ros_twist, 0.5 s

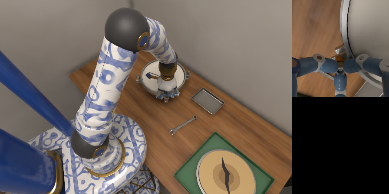R 402 208 890, -1 0 -100, 95 30 -1, 9, tips 0 -12 132, 10 7 132, -11 6 132. Base. Camera 191 -252 1642, 13 54 -83, 94 -33 -7

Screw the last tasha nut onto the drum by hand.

twist: {linear: {x: 0.002, y: -0.001, z: -0.003}, angular: {x: -0.03, y: -0.01, z: -2.24}}
gripper: {position: 0.000}
thumb: {thumb_x: 0.000, thumb_y: 0.000, thumb_z: 0.000}
index: {index_x: 0.000, index_y: 0.000, index_z: 0.000}
middle: {middle_x: 0.000, middle_y: 0.000, middle_z: 0.000}
cmd_vel: {linear: {x: 0.000, y: 0.000}, angular: {z: 0.000}}
